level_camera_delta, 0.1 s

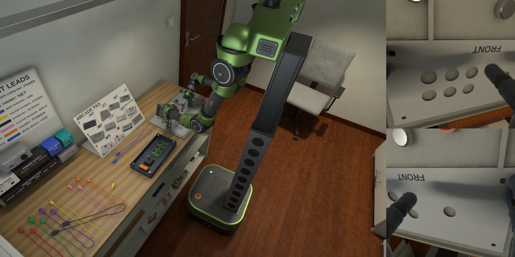R 18 1138 1317, -17 95 -27, 48 32 82, 104, tips 0 -49 146, 12 73 148, -12 73 148. L -60 1138 1186, 16 95 28, 48 -32 81, 110, tips 0 49 146, 12 -78 145, -12 -78 144. Base. Camera 1184, 5 72 70, 100 -7 0

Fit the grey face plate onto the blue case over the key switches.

R501502499497500501484t500500500i500497501m500487504 L500501499502500498485t500500500i500505502m500515505 B500500500
